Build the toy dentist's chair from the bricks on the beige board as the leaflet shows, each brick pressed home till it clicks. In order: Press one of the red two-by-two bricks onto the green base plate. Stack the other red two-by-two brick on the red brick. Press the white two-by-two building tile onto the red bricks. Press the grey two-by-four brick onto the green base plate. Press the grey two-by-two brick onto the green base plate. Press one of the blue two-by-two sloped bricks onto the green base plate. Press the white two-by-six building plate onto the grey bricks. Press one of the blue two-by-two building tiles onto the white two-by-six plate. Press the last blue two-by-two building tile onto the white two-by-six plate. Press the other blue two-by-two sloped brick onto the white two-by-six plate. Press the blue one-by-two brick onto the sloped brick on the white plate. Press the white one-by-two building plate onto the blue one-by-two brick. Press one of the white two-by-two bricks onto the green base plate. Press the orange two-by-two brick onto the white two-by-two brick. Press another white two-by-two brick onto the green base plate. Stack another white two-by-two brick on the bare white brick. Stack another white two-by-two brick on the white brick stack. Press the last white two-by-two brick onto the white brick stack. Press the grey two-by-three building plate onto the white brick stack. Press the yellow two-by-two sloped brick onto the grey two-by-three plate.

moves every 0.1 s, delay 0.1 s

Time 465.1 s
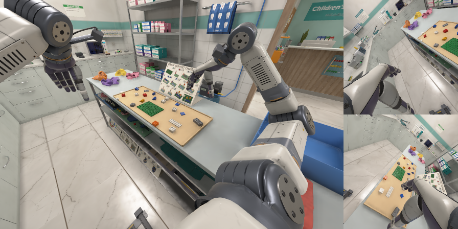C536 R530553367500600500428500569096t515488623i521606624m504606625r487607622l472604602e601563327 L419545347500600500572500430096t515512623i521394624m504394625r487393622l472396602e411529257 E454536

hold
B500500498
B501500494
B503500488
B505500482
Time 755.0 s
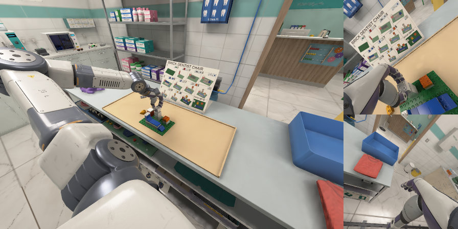C540 R634553179500600500579500562096t515488623i521606624m504606625r487607622l472604602e584562115 L479604394500600500442500418026t516474624i523434626m507433625r490457556l478458551e405527324 E552539

L499504500
L499501500500502500500
L498501501500503500500t502471489m499514494
L499501502500500500500
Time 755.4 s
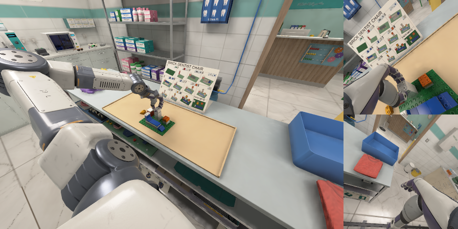C540 R634553179500600500579500562096t515488623i521606624m504606625r487607622l472604602e584562115 L479605394500600501440501420026t516474624i523433626m507433625r490457556l478458551e405527325 E552539

L500501502500496500500
L502501501500498500500t502469489m499515494
L502501500500502500500
hold
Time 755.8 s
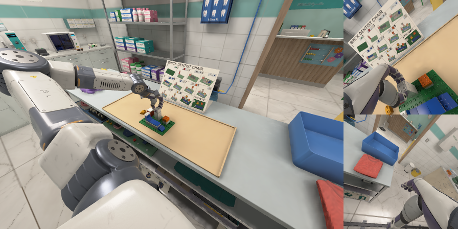C540 R634553180500600500579500562096t515488623i521606624m504606625r487607622l472604602e584562116 L479605395500600501441501420026t515474624i523434626m506434625r490457556l478458551e406528325 E552539

L501501499500500500500
L500501499
L500502500
L499508500
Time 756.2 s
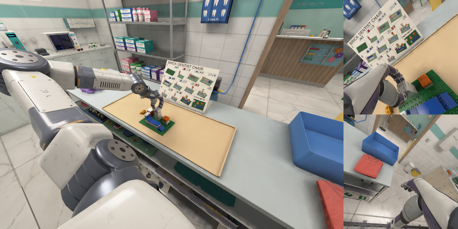C540 R634553179500600500579500562096t515488623i521606624m504606625r487607622l472604602e584562115 L479605394500600501441501419026t515474624i523434626m506434625r490457556l478458551e406527325 E552539

L498513499
L498514499
hold
hold
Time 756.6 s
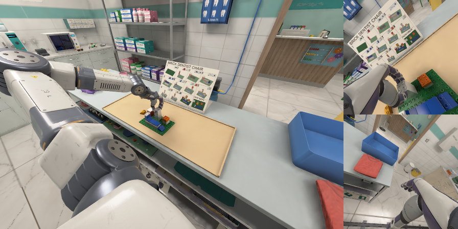C539 R634553180500600500579500562096t515488623i521606624m504606625r487607622l472604602e584562116 L479606395501600502441502419025t515474624i523434625m506433625r490457556l478458551e406528326 E552539

Lt504468488i498518494m499516493
hold
L499508499t502483495i499509497m500508497
L499504499t500500501i500500501m501500500
L499502500t500502500i500498500m500498500
L499501500t500504500i500496500m500497500
Lt500508499i500493499m500493500r500501502l500501501
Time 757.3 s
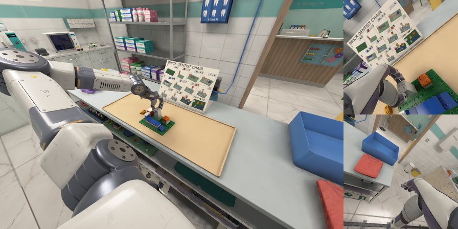C540 R634553179500600500579500562096t515488623i521606624m504606625r487607622l472604602e584562115 L479606394500600501441501419030t515476624i523431626m507431625r490457556l478458551e406527325 E552539

Lt500507500i500493500m500493500r500500504l501502505
L500497500t500503500i501496500m500496500r500501504l500501504
L500492500l501502504
L497483505500496500500r500503504l501501504
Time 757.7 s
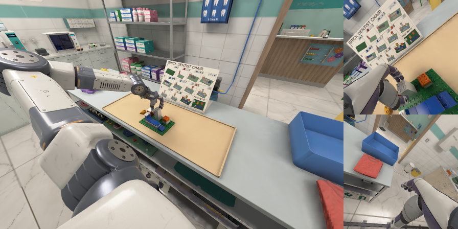C540 R634553179500600500579500562096t515488623i521606624m504606625r487607622l472604602e584562115 L479605394500600501441501419043t514482624i524424626m507424625r490458560l478460555e406527324 E552539

L492473514501488499500r500502504l501500504
L486471527502481499500t501488500i500512500m500512500r500501505l500500503
L479478539502478499500l500500502
L475488548501478500500t500489500m500511500
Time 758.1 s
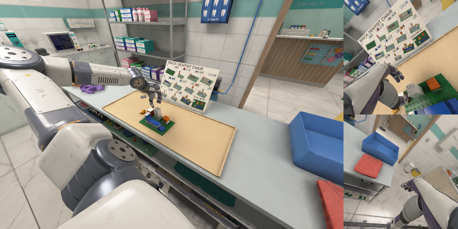C540 R634553180500600500579500562096t515488623i521606624m504606625r487607622l472604602e584562116 L475596402501600502456503410030t515476624i524431626m507431625r490460565l479461559e406526325 E552539

L473496551501478500500t500498500i500505500
L472501553502478500500t500498500i500503500
L472504552503478500500m500501499
L473507551503478500500t501492498i499505498m499505498r500500498l500500498
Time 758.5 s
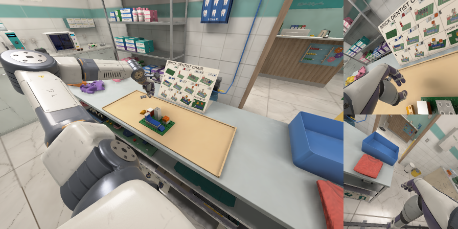C540 R634553179500600500579500562096t515488623i521606624m504606625r487607622l472604602e584562115 L464594422501600504485504401017t515470624i524438626m507438625r490460566l479461560e410532332 E552539

L473510552503478500500t500498500i500502500m500501500r500500499l501500500
L474513553503479501500t500494498i499503499m500503499r500500498l501500498
L473514553503478501500t499503501i500497501m500497501r500500501l500500501
L473518551503478501500
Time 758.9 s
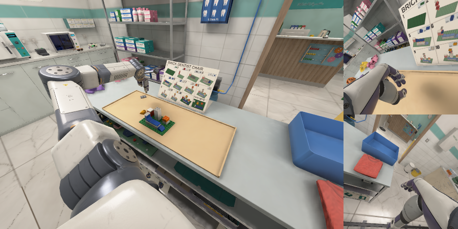C540 R634553179500600500579500562096t515488623i521606624m504606625r487607622l472604602e584562115 L454598443499600507515507401008t515464623i523442625m506441624r490460565l479461558e418550344 E552539

L473521547503478501500l500500501
L479524540502483502500
L487524530501490502500e551530519
L494520519
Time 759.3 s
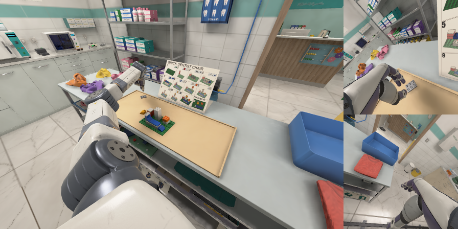C540 R634553179500600500579500562096t515488623i521606624m504606625r487607622l472604602e584562115 L443606460497600508540509409015t515468624i523438626m506438625r490460566l479461560e438571353 E552539

L497511508
hold
hold
hold
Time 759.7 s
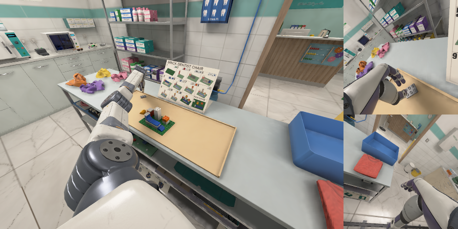C540 R634553179500600500579500562096t515488623i521606624m504606625r487607622l472604602e584562116 L442610463496600509542510410015t515468624i523438626m506438625r490460566l479461560e442572355 E552539

hold
hold
L499515502t500498500i500502500m500501500
L498530504t501492498i500505499m500503499r500500499l500500499
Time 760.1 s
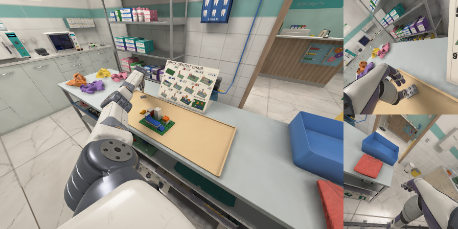C540 R634553179500600500579500562096t515488623i521606624m504606625r487607622l472604602e584562115 L442610463496599509542510410015t515468624i523438626m506438625r490460566l479461560e442573355 E552539

L499532503t501497499i500503499m500501499r500499500l501500500
L500522502t501491497i499505498m500504498r500499498l500499498
L499511500t500501500i500501500m500500501r500500501l501500500
L500505499t500496499i500502500m500502500r500500499l500500499
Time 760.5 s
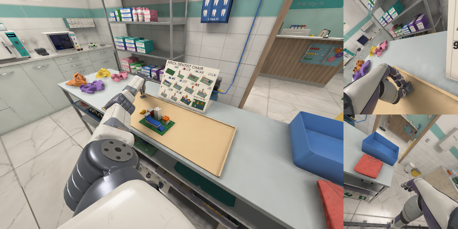C540 R634553179500600500579500562096t515488623i521606624m504606625r487607622l472604602e584562115 L441621464496600509542510410003t516461622i523444624m506441624r490459565l479461558e445575355 E552539

L501503493499500499500t500492498i499504499m500504499r500500497l500500497
L502503487497500499500t500492498m500505498r500500497l501500497
L501502483496501499500t499510503i501495501m500498501r500500502l500500502
L501501482496501499500t499514504i501495501r500500502l500500503
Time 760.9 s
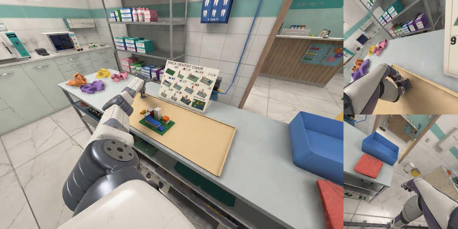C540 R634553179500600500579500562096t515488623i521606624m504606625r487607622l472604602e584562115 L442622461496600507542508409000t516455621i523445624m506445623r490460563l479461556e439576352 E552539

L502499482497500498500t499510503m500496502r500500502l500500502
L503500482497500498500t500503501r500500501l500500501
L503501482496500498500
L502500484496500498500t500501500i500498500m500498500r500500501
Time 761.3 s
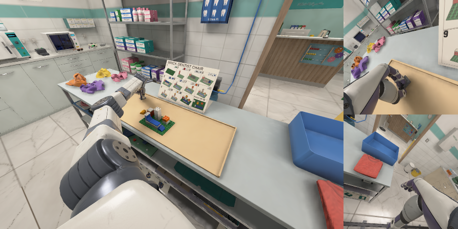C540 R634553179500600500579500562096t515488623i521606624m504606625r487607622l472604602e584562116 L443622454498600503541503409012t515467624i524440625m506440625r490460565l478461559e430574349 E552539

L501498489
L501495495t500505500i500495500m500495500
L501485499t500504500
L500476501i500498500
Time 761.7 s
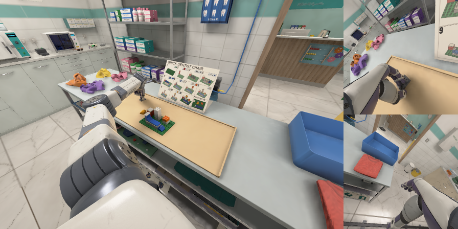C540 R634553179500600500579500562096t515488623i521606624m504606625r487607622l472604602e584562115 L444620450500600500541500409018t515469624i524436625m506437625r490460566l478461560e427571348 E552539

L499480501
hold
L500500500
hold
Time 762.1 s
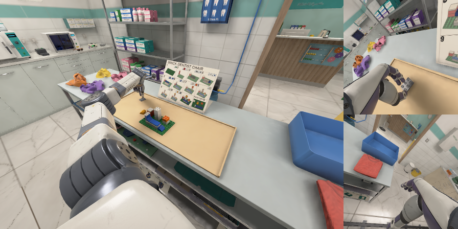C540 R634553179500600500579500562096t515488623i521606624m504606625r487607622l472604602e584562116 L444614450500600500541500409021t515471624i524435625m506435625r490460566l478461560e427570348 E552539

hold
Lt500501501i500498501m500501499
Lt500510502i499488503m499508494
Lt500524502i497474502m499520476
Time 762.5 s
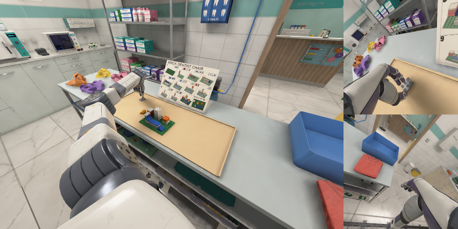C540 R634553179500600500579500562096t515488623i521606624m504606625r487607622l472604602e584562116 L444614450500600500541500409025t515474625i524431627m506438623r490460566l478461560e427570348 E552539

Lt500534499i494468498m500521460
Lt500531497i495473496m501511463
Li494485496m501500477
Li497494498m501499490
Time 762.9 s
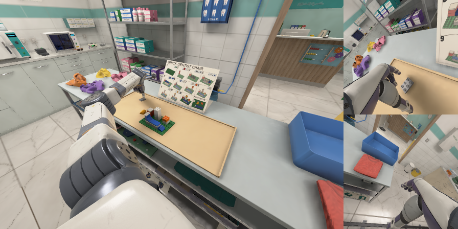C540 R634553179500600500579500562096t515488623i521606624m504606625r487607622l472604602e584562115 L444614450500600500541500409071t515511623i516395624m506456578r490460566l478461560e427570348 E552539

Lm500500495
hold
L500500500500499500500t500485501i499511501
L500499501500496500500t500484501i499517500
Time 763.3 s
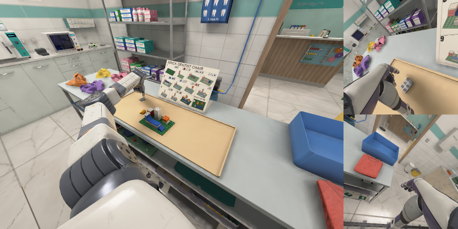C540 R634553179500600500579500562096t515488623i521606624m504606625r487607622l472604602e584562115 L444614450500600500542500409066t515509624i515398625m506457574r490460566l478461560e427570348 E552539

L500499502500494500500t500486498i500515496
L500499504500494500500t500491492i500514485
L500500504500493500500t501488484i501512484
L500500504500493500500t501491486i501509489
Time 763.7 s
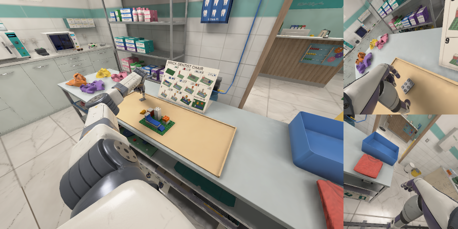C540 R634553179500600500579500562096t515488623i521606624m504606625r487607622l472604602e584562115 L443614451500600500549500413035t516489616i515421611m506457574r490460566l478461560e431572350 E552539

L500500504500493500500i501503496
L500500505500494500500t500498497i500499499
L500500505500494500500t500496498i500502499m500500499r500500499l501500499
L500500504500494501500t500498499i500501500m500499500r499500500l501500500
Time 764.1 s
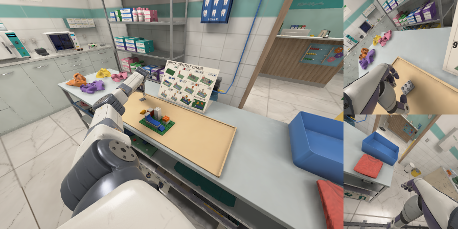C540 R634553179500600500579500562096t515488623i521606624m504606625r487607622l472604602e584562115 L443614453501600500557500418028t516483607i516424607m506457574r490460566l479461559e436574352 E552539

L500500504500493501500t500497499i501504499m500500499r500500499
L500500504500493500500t500499500i500500501m500500501r500500501
L500500504500493500500
L500501504500494500500t500501500
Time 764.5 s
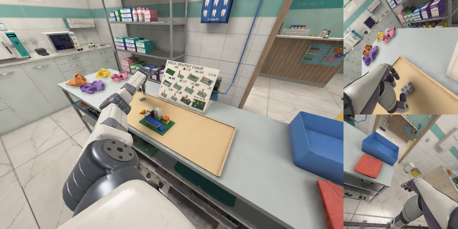C540 R634553179500600500579500562096t515488623i521606624m504606625r487607622l472604602e584562115 L443614454500600500564500423025t516481607i516425608m506457575r490460566l479461559e441574354 E552539

L500501504500495500500i500499500
L500501503
hold
L500501500
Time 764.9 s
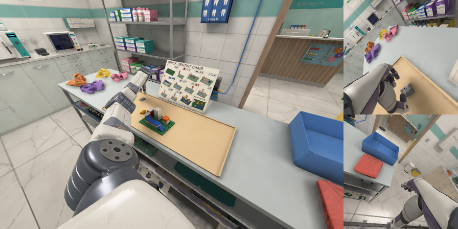C540 R634553179500600500579500562096t515488623i521606624m504606625r487607622l472604602e584562115 L443614456500600500568500426026t516482606i516425608m506456575r490460566l479461560e445574355 E552539

hold
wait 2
L500515500500499500500
L500528500500498500500
L500533500
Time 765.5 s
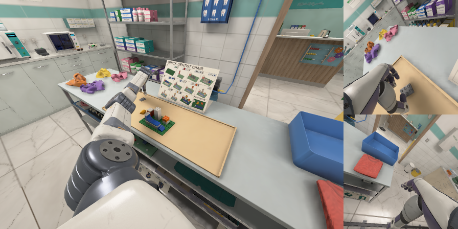C540 R634553180500600500579500562096t515488623i521606624m504606625r487607622l472604602e584562116 L443618456500600500568500427026t516482606i516425608m506456575r490460566l479461560e446576355 E552539

L500526500
L500518500
L500510500
L499504500
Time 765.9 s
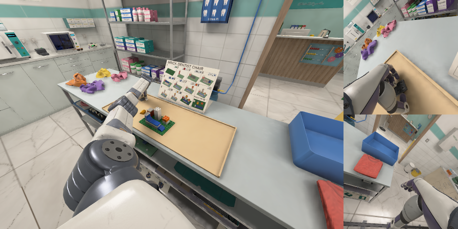C540 R634553179500600500579500562096t515488623i521606624m504606625r487607622l472604602e584562115 L444627456500600500569500427026t516482606i516425608m506456575r490460566l479461560e447578355 E552539

hold
hold
Lt501494500i501506500
Lt501493500i500502499m500500499
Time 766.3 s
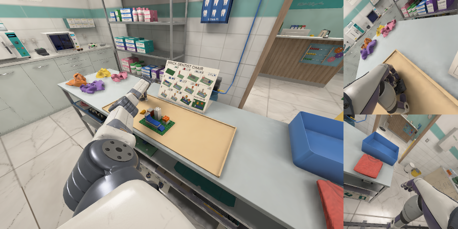C540 R634553179500600500579500562096t515488623i521606624m504606625r487607622l472604602e584562116 L443628456500600500569500427025t516481606i517426608m506456575r490460566l479461560e447579355 E552539

Lt500495499i500506498m500500498r500500498l500500499
Lt500491497i501510496m500500497r500500497l500500497
Lt501489496i502513495m500500497r500500497
Lt500503500i500499501m500500501r500500501l500500501
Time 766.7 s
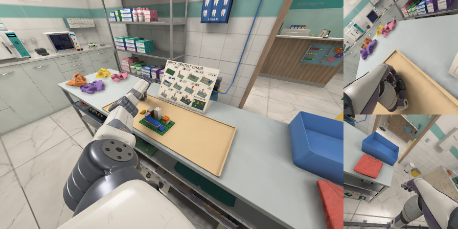C540 R634553179500600500579500562096t515488623i521606624m504606625r487607622l472604602e584562115 L443628456500600500569500427016t516474606i517431606m506456572r490460564l479461557e447579355 E552539

Lt501497499i501505500m500500501r500500501l500500501
Lt501491497i502509497m500500498r500499498l500499498
Lt501492498i501509497r500500497
L501495500t501488497i502512496m500500497r500500497
